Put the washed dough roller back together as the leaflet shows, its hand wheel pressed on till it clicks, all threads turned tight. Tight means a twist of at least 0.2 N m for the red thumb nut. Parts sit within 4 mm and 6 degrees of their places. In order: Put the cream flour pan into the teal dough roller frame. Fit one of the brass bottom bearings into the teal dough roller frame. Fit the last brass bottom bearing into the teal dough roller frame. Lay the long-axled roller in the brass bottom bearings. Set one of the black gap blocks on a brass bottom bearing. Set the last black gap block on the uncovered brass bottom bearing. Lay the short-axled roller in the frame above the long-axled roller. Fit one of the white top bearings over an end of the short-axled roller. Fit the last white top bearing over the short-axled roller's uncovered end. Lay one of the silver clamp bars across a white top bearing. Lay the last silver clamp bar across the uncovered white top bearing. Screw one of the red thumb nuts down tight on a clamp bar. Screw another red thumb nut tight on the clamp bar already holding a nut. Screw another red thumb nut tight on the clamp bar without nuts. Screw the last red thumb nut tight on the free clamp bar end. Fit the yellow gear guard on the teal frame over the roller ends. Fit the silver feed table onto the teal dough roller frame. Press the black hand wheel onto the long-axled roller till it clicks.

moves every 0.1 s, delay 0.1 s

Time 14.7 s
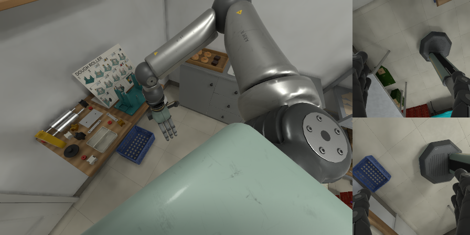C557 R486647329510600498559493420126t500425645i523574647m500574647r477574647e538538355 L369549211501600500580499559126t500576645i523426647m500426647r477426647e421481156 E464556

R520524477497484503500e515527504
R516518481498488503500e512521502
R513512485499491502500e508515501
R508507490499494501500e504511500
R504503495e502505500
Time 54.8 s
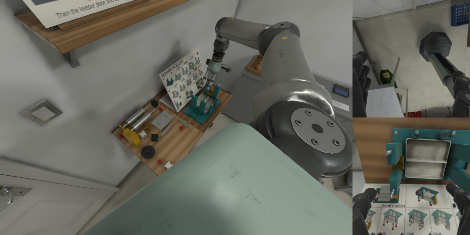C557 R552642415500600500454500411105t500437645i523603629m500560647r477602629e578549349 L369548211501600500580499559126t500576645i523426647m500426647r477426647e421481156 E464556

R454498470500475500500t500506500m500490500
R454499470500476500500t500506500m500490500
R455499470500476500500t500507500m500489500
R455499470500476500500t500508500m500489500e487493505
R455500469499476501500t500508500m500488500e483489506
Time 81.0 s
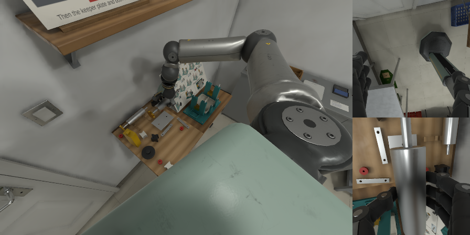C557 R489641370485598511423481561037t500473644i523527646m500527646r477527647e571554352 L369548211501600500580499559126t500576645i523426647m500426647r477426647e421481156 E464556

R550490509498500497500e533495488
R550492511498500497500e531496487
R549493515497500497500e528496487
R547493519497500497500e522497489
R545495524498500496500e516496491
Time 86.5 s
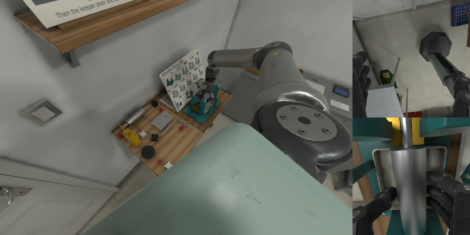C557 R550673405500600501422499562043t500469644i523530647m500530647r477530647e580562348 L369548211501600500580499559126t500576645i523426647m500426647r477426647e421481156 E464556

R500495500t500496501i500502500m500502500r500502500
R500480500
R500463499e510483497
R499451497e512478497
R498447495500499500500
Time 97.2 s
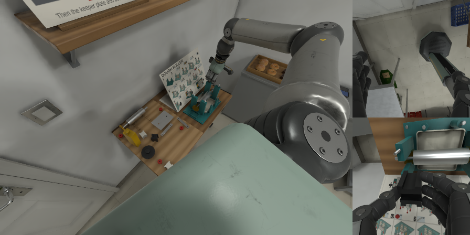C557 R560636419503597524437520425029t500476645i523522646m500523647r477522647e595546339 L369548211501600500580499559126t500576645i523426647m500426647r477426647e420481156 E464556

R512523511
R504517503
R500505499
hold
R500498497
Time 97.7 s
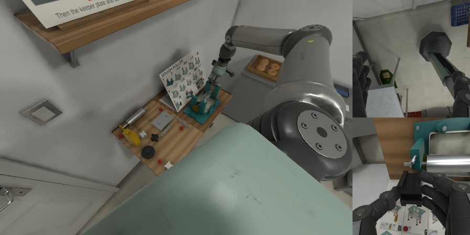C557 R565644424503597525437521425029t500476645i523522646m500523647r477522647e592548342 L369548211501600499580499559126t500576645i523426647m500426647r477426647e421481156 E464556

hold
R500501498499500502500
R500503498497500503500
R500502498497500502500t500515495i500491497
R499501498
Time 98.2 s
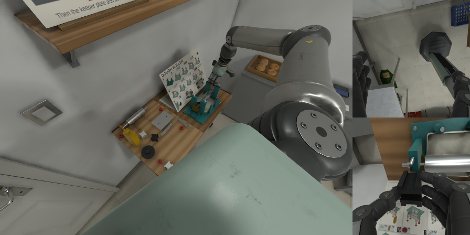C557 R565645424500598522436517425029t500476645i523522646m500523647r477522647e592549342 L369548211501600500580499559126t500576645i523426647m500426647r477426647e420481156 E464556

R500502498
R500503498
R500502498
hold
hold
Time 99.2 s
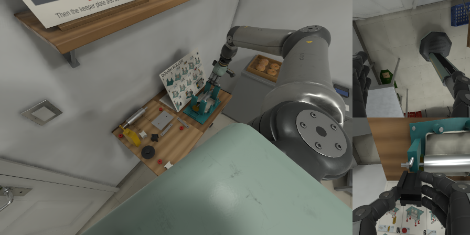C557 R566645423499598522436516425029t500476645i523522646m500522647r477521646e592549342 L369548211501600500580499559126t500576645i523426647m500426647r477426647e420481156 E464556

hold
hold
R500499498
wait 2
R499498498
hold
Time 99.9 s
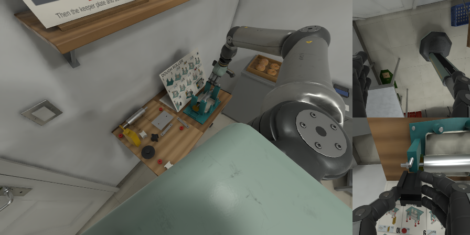C557 R566646423499598522436516425029t500476645i523522646m500522647r477521646e592549342 L369548211501600499580499559126t500576645i523426647m500426647r477426647e421481156 E464556

R499499498
R499501498
R500504499
R500503499e497498502
hold
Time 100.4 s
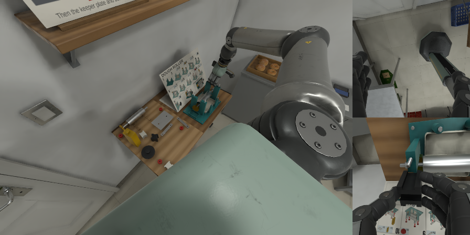C557 R565647423499598522436516425029t500476645i523522646m500522647r477521646e592549342 L369548211501600500580499559126t500576645i523426647m500426647r477426647e421481156 E464556

hold
R501499498
hold
R500504498
R500512498
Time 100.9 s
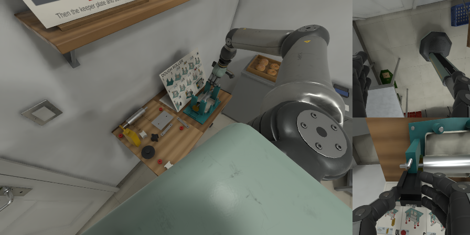C557 R565647423499598522436516425029t500476645i523522646m500522647r477521646e591549342 L369548211501600500580499559126t500576645i523426647m500426647r477426647e421481156 E464556

R501519499
R501523499
R501522499
R501518499
R501514499
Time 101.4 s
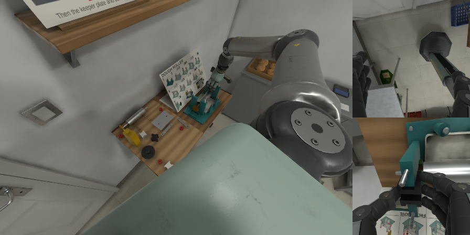C557 R565659423499598522436516425029t500476645i523522646m500522647r477521646e588553344 L369548211501600500580499559126t500576645i523426647m500426647r477426647e421481156 E464556

R501511499
R501507499
R502503499
hold
hold
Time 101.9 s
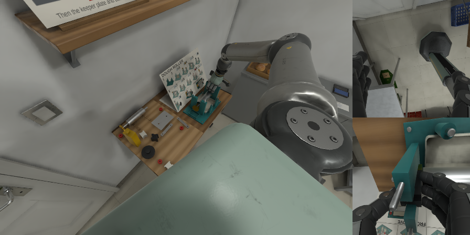C557 R565663424499598522436516425028t500476645i523521646m500522647r477521646e587555345 L369548211501600500580499559126t500576645i523426647m500426647r477426647e421481156 E464556

Rt500508498i500496499m500495499r500495499
Rt500501500i500499500m500499500r500499500
Rt500499500i500501500m500501500r500501500
hold
Rt500499500i500501500m500501500r500501500
Rt500499500i500501500m500502500
R501500499t500495500i500505500m500506501r500505500
R501497499t500492500i500509500m500510500r500509499
R500482498t500494500i500507500m500511500r500509499
R499464498t500496500r500505500
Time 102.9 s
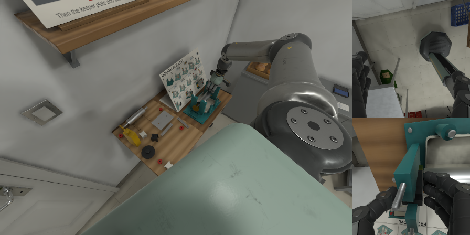C557 R566662423499598522436516425042t500470645i523529646m500529647r477529647e587555345 L369548211501600500580499559126t500576645i523426647m500426647r477426647e421481156 E464556

R495452494m500501500r500501500
R489450489500499499500m500498500
R478461480499497499500
R467474471498494498500
R462488466497493498500
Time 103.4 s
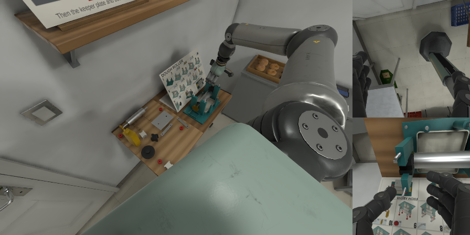C556 R559640418499598521438516423047t500467645i523531646m500532647r477532646e594548341 L369548211501600500580499559126t500576645i523426647m500426647r477426647e420481156 E464556

R459495465497493499500
R459499463497494499500
R460499462497494499500
R460499463497493499500
R460499463498493499500e483494510
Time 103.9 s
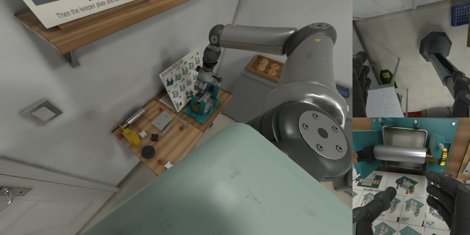C557 R537638398499599517449514415047t500467645i523532646m500532647r477532646e593547341 L369548211501600499580499559126t500576645i523426647m500426647r477426647e421481156 E464556

R460500463497494499500
R460501464497494499500
R461506464497493499500
R462510465497493499500
R463514466497493500500e470500513
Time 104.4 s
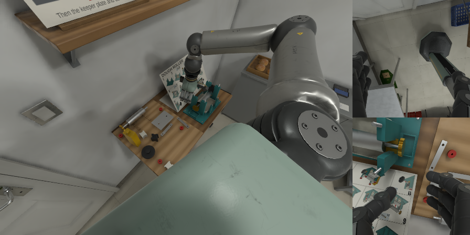C557 R515640378500599512461511409047t500467645i523532646m500532647r477532646e583545347 L369548211501600500580499559126t500576645i523426647m500426647r477426647e421481156 E464556

R464517466498493500500e465501513
R465519467498494500500
R464521467497494500500
R465522468497494500500
R464521468498493500500
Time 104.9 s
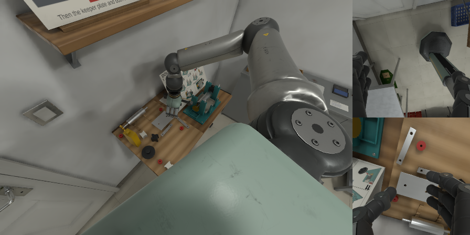C557 R492653359500600507473507404047t500467645i523532646m500532647r477532646e559550355 L369549211501600500580499559126t500576645i523426647m500426647r477426647e421481156 E464556

R465522467498493500500e456511505
R465522468497494500500
R465521468497493500500
R466521468497493500500
R468524470498494500500
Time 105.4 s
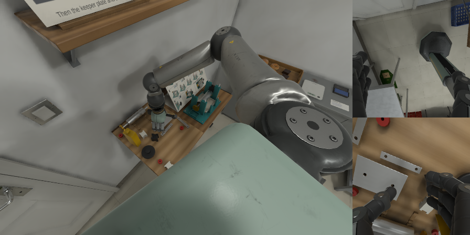C557 R475663342500600502485502401047t500467645i523532646m500532647r477532646e540555356 L369548211501600500580499559126t500576645i523426647m500426647r477426647e421481156 E464556

R473524475499495500500
R485514485
R496504495
hold
hold
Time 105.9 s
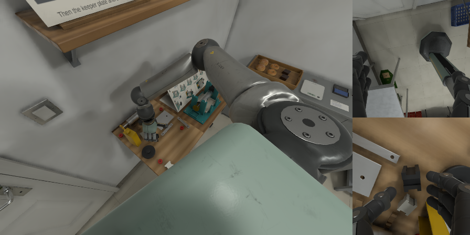C556 R465672334501600501491501400047t500467645i523532646m500532647r477532646e526562353 L369548211501600500580499559126t500576645i523426647m500426647r477426647e422481156 E464556

hold
hold
hold
R500499501
hold
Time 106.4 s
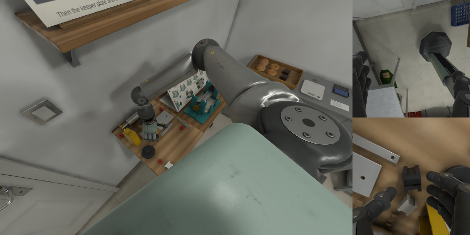C556 R465672334500600501491501400047t500467645i523532646m500532647r477532646e526562353 L369548211501600500580499559126t500576645i523426647m500426647r477426647e422481156 E464556

hold
hold
R503510497499498500500
R504519496499497500500
R503520497e498509498
R501516499500499501500e497506498
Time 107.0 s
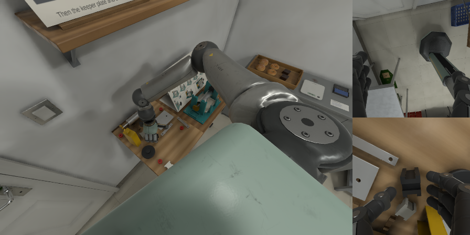C556 R465676333501600500493500400047t500467645i523532646m500532647r477532646e525565353 L369548211501600500580499559126t500576645i523426647m500426647r477426647e421481156 E464556

R502509500
hold
hold
hold
Rt500502500i500499500m500498500r500499500
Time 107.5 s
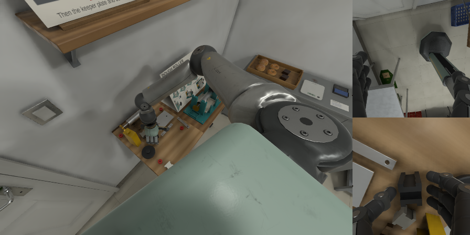C556 R465681333500600500494500400047t500467645i523532646m500532647r477532646e525567352 L369548211501600500580499559126t500576645i523426647m500426647r477426647e421481156 E464556

Rt500505500i500495500m500495500r500495500
hold
Rt500505500i500495500m500495500r500495500
Rt500505500i500495500m500495500r500495500
Rt500505500i500495500m500495500r500495500
Rt500505500i500495500m500495500r500496500
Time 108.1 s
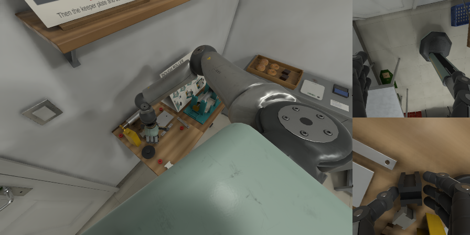C557 R465681333500600500494500400036t500473645i523526646m500526647r477526646e525567352 L369548211501600500580499559126t500576645i523426647m500426647r477426647e421481156 E464556

Rt500505500i500495500m500495500r500496500
Rt500500499i500495500m500499500r500496500
Ri500501500r500499500
Rt500507498i500498499m500496499r500498499
Rt500515496i500495498m500493498r500496499
Rt500519494i500492497m500491497r500493498
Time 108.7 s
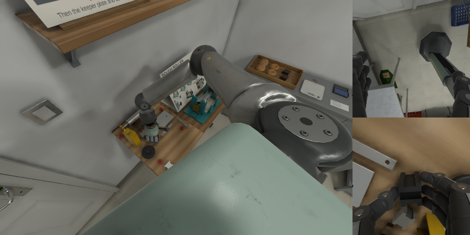C556 R465681333500600500494500400030t500475645i523522647m500522647r477522646e525567352 L369548211501600500580499559126t500576645i523426647m500426647r477426647e421481156 E464556

Rm500491497
Ri500491498m500490497r500492498
Rt500515495
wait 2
R502497500
R506484504
R513472509500501500500
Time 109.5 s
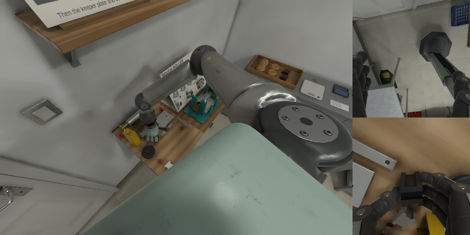C557 R466680333500600500494500400028t500477645i523522647m500522647r477522646e525567353 L369548211501600500580499559126t500576645i523426647m500426647r477426647e421481156 E464556

R523471517500505500500
R532476523500509500500
R537479527500510500500
R538481528500509500500
R538482528500509500500e539485500
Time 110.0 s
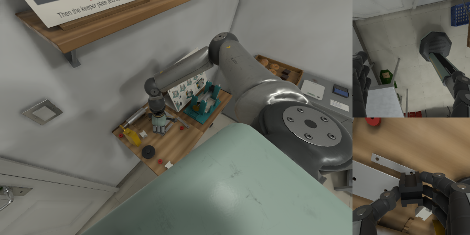C557 R480666345500600500481500402028t500477645i523521647m500522647r477522646e547557356 L369548211501600500580499559126t500576645i523426647m500426647r477426647e421481156 E464556

R538482529500510500500
R537482529500510500500
R538482529500509500500
R539483528500509499500
R538483528500509499500
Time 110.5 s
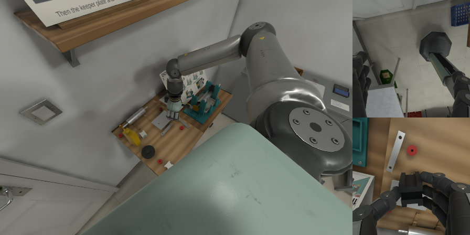C557 R499657360500600500466500406028t500477645i523521647m500522647r477522646e565551354 L369548211501600500580499559126t500576645i523426647m500426647r477426647e421480156 E464556

R538482529500509500500e529492489
R537482528500510500500e528492489
R538482528500510500500e524493489
R538482528500509500500
R536483527500510499500
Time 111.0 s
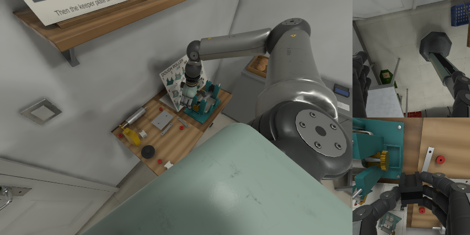C557 R520647376500600500449500414028t500477645i523521647m500522647r477522646e582547348 L369548211501600500580499559126t500576645i523426647m500426647r477426647e421480157 E464556

R533487525501511499500
R527494521501508500500
R520502515
R510503507
R503500501
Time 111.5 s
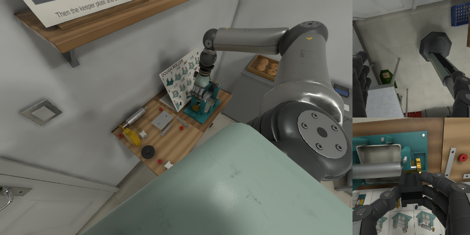C557 R536643389500600500437500422028t500477645i523521647m500522647r477522646e589547344 L369548211501600500580499559126t500576645i523426647m500426647r477426647e421481156 E464556

hold
hold
hold
hold
R500499498
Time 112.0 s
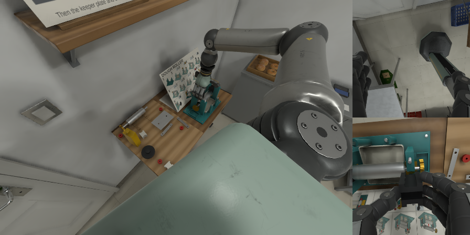C557 R537643389500600500437500422028t500477645i523521647m500522647r477522646e590547344 L369548211501600500580499559126t500576645i523426647m500426647r477426647e421481156 E464556

R499499498
hold
R500499498
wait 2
R501502499499500500500
R502504499498500501500
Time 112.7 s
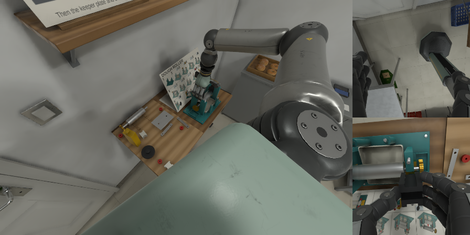C557 R537644389500600500437500422028t500477645i523521647m500522647r477522646e590547343 L369548211501600500580499559126t500576645i523426647m500426647r477426647e421481156 E464556

R501504499
R501502499
R500502499
R500503499
R500502499
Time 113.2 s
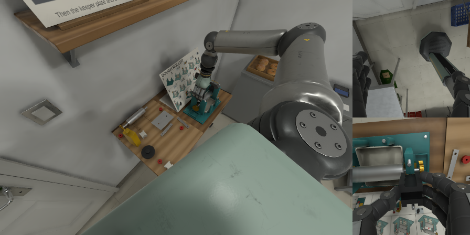C557 R537646389499600498437498422028t500477645i523521647m500522647r477522646e589548344 L369548211501600500580499559126t500576645i523426647m500426647r477426647e421481156 E464556

hold
hold
R500509498
R500518498
R500523499
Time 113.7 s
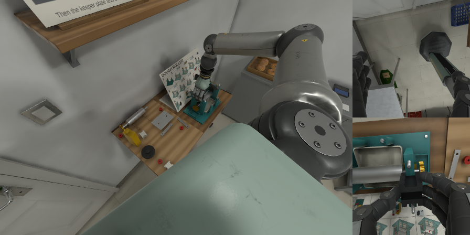C557 R537650389499600498437498422028t500477645i523521647m500522647r477522646e589549344 L369548211501600500580499559126t500576645i523426647m500426647r477426647e421481156 E464556

R501523499
R501521499e493504504
R500518499
R500513499
R501510498
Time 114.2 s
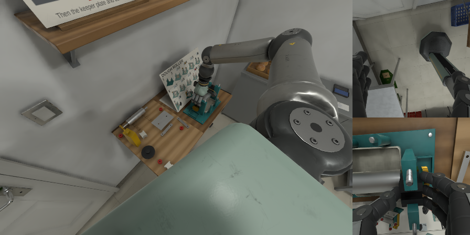C557 R537663389499600498437498422028t500477645i523521647m500522647r477522646e585553346 L369548211501600500580499559126t500576645i523426647m500426647r477426647e421481156 E464556

R500505499
hold
hold
hold
R501500498500501500500t500511497i500493498m500493498r500494498
Rt500504499i500498499m500497499r500498499
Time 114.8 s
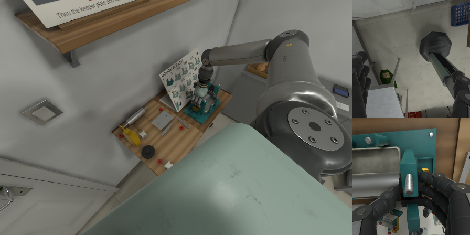C556 R537664389499600499437498422028t500477645i523521647m500522647r477522646e584553347 L369548211501600500580499559126t500576645i523426647m500426647r477426647e421481156 E464556

Rt500499500i500501500m500501500r500501500
hold
R501501498t500499500i500501500m500501500r500501500
Ri500501500m500501500r500501500
Rt500497500i500503500m500503500r500503500
R501496498t500493500i500507500m500506500r500507500
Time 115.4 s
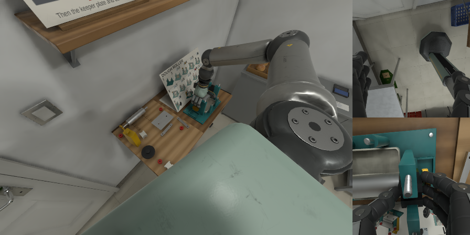C557 R537664389499600499437498423032t500475645i523523647m500524647r477523646e585553346 L369548211501600500580499559126t500576645i523426647m500426647r477426647e421481156 E464556

R500480497t500488500i500510500m500509500r500510500
R497463496i500509500m500508500
R486458490501505501500t500494500
R473464482501512502500
R461478477501517502500
